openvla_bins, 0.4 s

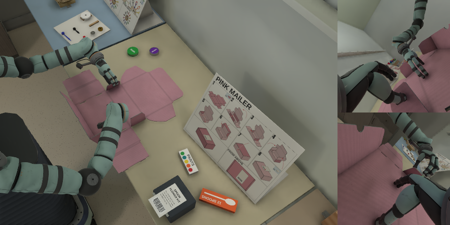R -240 22 1422, -1 53 85, -34 -80 49, 81, tips 13 -12 102, 18 89 104, 4 90 105. L -253 -129 1449, 42 82 39, -52 -14 84, 45, tips 13 -10 105, 18 -67 105, 4 -68 105. Base. Camera 1207, 0 -56 -83

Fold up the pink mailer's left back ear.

128 128 128 128 128 128 233 128 128 128 128 128 128 128 128 129 143 163 137 143 127 149 136 128 128 128 128 128 128 128 128 128 128 128 128
